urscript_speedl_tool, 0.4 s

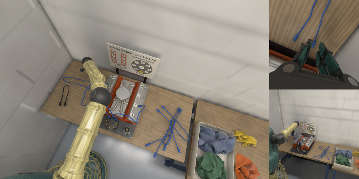R -332 1142 634, -3 100 1, 11 -1 99, 24. Base. Camera 1303, 6 91 40, 100 -6 0

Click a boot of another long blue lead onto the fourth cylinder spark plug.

speedl(in_tool([0.005, -0.002, 0.146, 0.02, -0.04, -0.03]), a=5)
rq_move(199)
set_base([0.000, 0.000, 0.000])
